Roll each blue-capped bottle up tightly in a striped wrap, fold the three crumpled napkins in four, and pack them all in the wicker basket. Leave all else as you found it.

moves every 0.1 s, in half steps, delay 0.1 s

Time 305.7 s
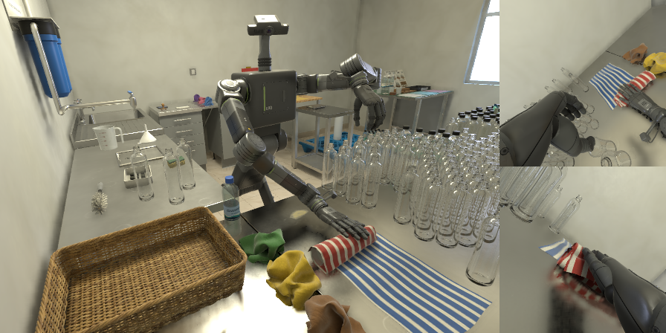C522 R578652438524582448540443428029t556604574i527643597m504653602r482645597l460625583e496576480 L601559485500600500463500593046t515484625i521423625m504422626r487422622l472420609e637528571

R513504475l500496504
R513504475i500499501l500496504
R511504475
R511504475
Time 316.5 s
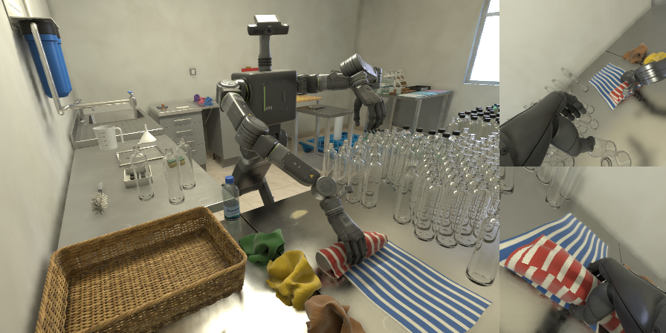C522 R573645416504600494551493414046t518515624i521576625m504575625r487575622l472578609e498559473 L601559485500600500463500593046t515484625i521423625m504422626r487422622l472420609e637527571

Rm500491498
hold
hold
Rt500533492
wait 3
R499486504
R499480506
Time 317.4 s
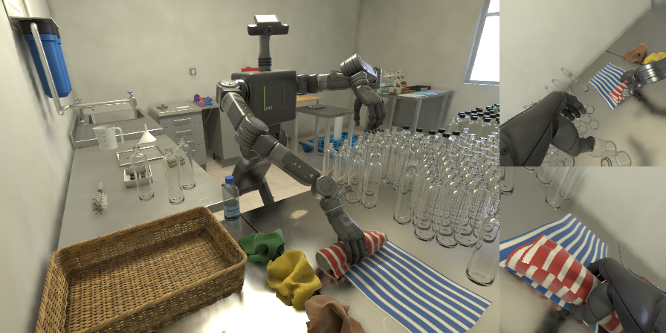C522 R573645416504600494551493414046t518515624i521576625m504574625r487575622l472578609e498559473 L601559485500600500463500593046t515484625i521423625m504422626r487422622l472420609e637527571

R499472506
R498466509
R495464507
R495466507
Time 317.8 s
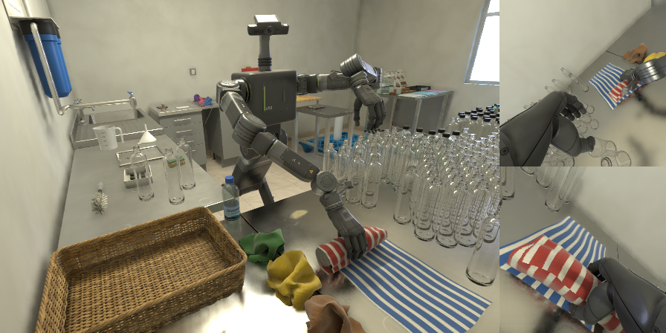C522 R573641417504600494551493414045t518515624i521576625m504574625r487575622l472578609e496557471 L601559485500600500463500593046t515484625i521423625m504422626r487422622l472420609e637527571

R497472507
R500472508
R497472507
R499474506
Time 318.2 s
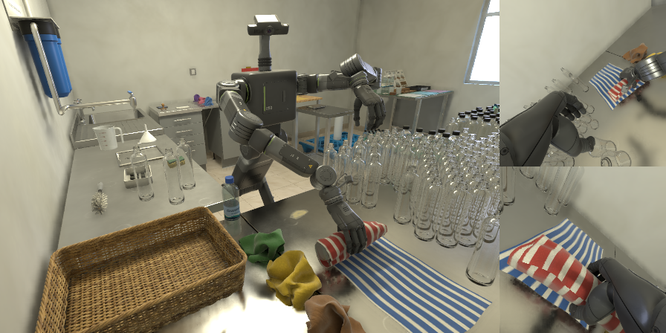C522 R573636418504600494551493414045t518515624i521576625m504574625r487575622l472578609e494553470 L601559485500600500463500593046t515484625i521423625m504422626r487422622l472420609e637527571

hold
R499490504
hold
hold
hold
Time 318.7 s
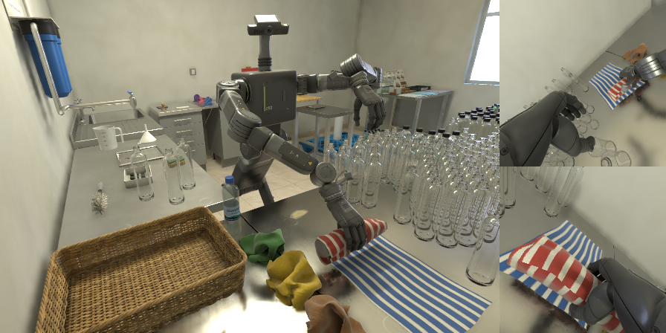C522 R573635418504600494551493414046t518515624i521576625m504574625r487575622l472578609e492552469 L601559485500600500463500593046t515484625i521423625m504422626r487422622l472420609e637527571

hold
hold
R498496502
hold
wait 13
